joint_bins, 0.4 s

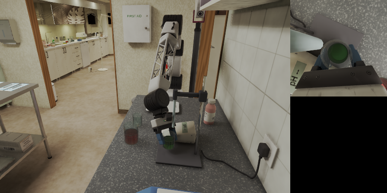R joints 5 14 35 76 44 34 -73, 1012 -19 60, 48 34 -81, 57 -82 0, 55. Camera 1686 -11 553, -91 -15 -39, -16 99 -1

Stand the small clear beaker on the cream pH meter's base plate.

126 132 129 125 129 126 128 98
